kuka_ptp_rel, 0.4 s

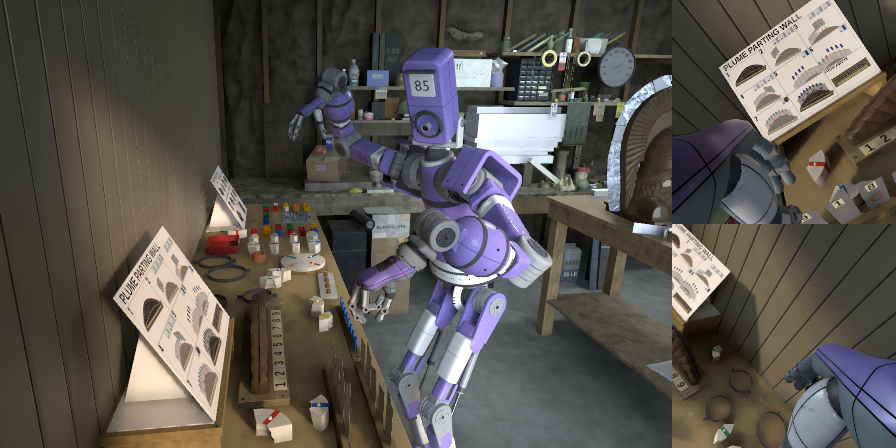R joints 131 79 -48 110 -84 115 -149, 332 -371 546, 1 0 -100, 100 0 1, 96, tips 15 -12 123, 21 106 124, 4 106 125, -13 107 122. L joints 53 63 -7 88 74 -75 -12, 530 441 274, 8 -5 -100, -97 24 -9, 21, tips 15 -28 124, 24 -65 125, 6 -64 125, -10 -40 66. Torso joints 480. Base. Camera 986 1230 737, -41 -87 -28, -90 43 1

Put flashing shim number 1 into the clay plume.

R: PTP_REL {A1 -0.09, A2 0.03, A3 -0.06, A4 0.05, A5 -0.01, A6 -0.09, A7 0.01}
L: PTP_REL {A1 0.38, A2 -4.99, A3 -2.34, A4 -1.77, A5 -3.77, A6 1.60, A7 -2.91}
L: GRIP(20.6)
